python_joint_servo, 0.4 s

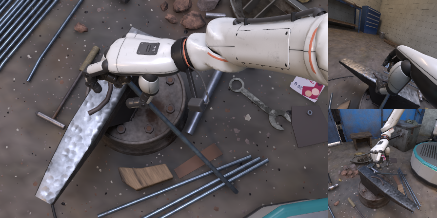R joints -42 64 85 -68 -58 76, 403 604 355, -33 34 -88, 11 94 32, 35, tips 21 27 164, 22 106 165, 9 61 105, -14 59 91, -31 56 81. Torso joints 155. Camera 192 435 1084, 28 7 -96, 23 -97 -1
arm.servo_j([-0.736, 1.116, 1.476, -1.186, -1.004, 1.332])
arm.gripper.move(0.035)
arm.move_thumb(0.021, 0.027, 0.164)
arm.move_index(0.022, 0.106, 0.165)
arm.move_middle(0.009, 0.061, 0.105)
arm.move_ring(-0.014, 0.059, 0.091)
arm.move_little(-0.031, 0.056, 0.081)
torso.move(0.155)

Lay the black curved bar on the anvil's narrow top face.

arm.servo_j([-0.667, 1.085, 1.675, -0.833, -1.347, 1.143])
arm.gripper.move(0.036)
arm.move_thumb(0.022, 0.027, 0.164)
arm.move_ring(-0.014, 0.057, 0.094)
arm.move_little(-0.030, 0.056, 0.084)
